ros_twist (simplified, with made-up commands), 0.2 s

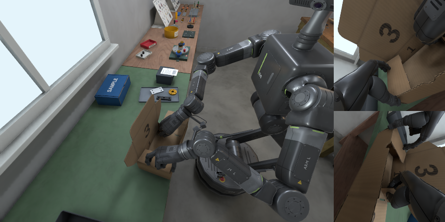R 523 189 830, 43 -24 -87, 53 85 2, 0, tips 13 43 120, 19 55 124, 6 53 122, -10 43 56, -22 41 51. L 511 385 881, 24 27 -93, -97 13 -21, 88, tips 15 5 125, 25 -97 125, 7 -98 124, -10 -40 60, -21 -40 54. Base. Camera 457 626 1489, 8 -66 -74, -99 -12 0

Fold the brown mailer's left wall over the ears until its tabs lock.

right_twist: {linear: {x: 0.001, y: 0.002, z: -0.001}, angular: {x: 0.00, y: 0.00, z: 0.00}}
right_gripper: {position: 0.000}
right_thumb: {thumb_x: 0.000, thumb_y: 0.000, thumb_z: 0.000}
right_index: {index_x: 0.000, index_y: 0.000, index_z: 0.000}
right_middle: {middle_x: 0.000, middle_y: 0.000, middle_z: 0.000}
right_ring: {ring_x: 0.000, ring_y: 0.000, ring_z: 0.000}
right_little: {little_x: 0.000, little_y: 0.000, little_z: 0.000}
left_twist: {linear: {x: -0.005, y: -0.014, z: 0.001}, angular: {x: -0.11, y: -0.04, z: -0.35}}
left_gripper: {position: 0.073}
left_thumb: {thumb_x: 0.002, thumb_y: 0.017, thumb_z: -0.001}
left_index: {index_x: 0.000, index_y: -0.005, index_z: 0.003}
left_middle: {middle_x: -0.003, middle_y: -0.014, middle_z: 0.000}
left_ring: {ring_x: 0.001, ring_y: -0.004, ring_z: -0.008}
left_little: {little_x: -0.001, little_y: -0.005, little_z: -0.010}
cmd_vel: {linear: {x: 0.000, y: 0.000}, angular: {z: 0.00}}
